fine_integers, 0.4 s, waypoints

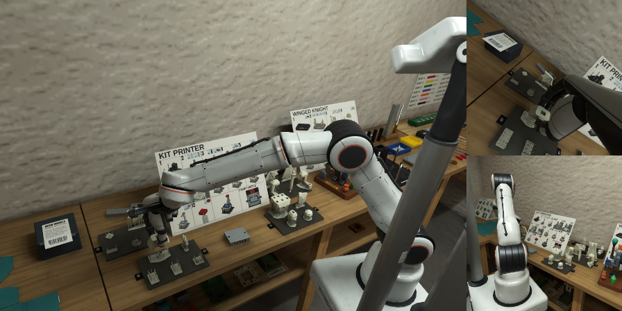R 308 657 100, -5 -1 -100, 95 29 -5, 30, tips 21 41 176, 33 92 178, 9 92 178, -14 59 81, -31 59 73. Base. Camera -479 646 853, 83 -22 -51, -22 -97 6
30770,65741,9987,-18473,-25038,566,2954,2132,4111,17592,3332,9184,17765,876,9206,17754,-1432,5928,8069,-3086,5904,7296,0,0,0

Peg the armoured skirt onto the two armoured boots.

30726,65190,10274,-18481,-25039,618,1501,2338,6152,17029,3264,8097,17465,798,8226,17372,-1432,6128,7869,-3015,5863,7312,-1,6,-1
